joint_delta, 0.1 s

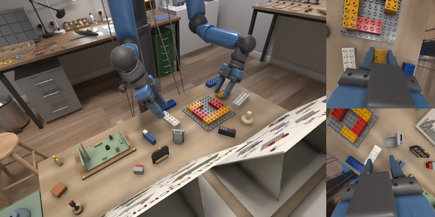R joints 40 -11 123 26 -102 -67, 373 -336 100, 37 25 -89, 57 -82 0, 50. L joints -19 11 84 29 -92 -83, 453 -27 26, -12 -48 -87, -97 24 0, 39. Torso joints 768. Base. Camera 729 -670 530, -54 52 -66, 74 67 -8

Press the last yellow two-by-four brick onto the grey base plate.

L500500498500500499481 B500500500
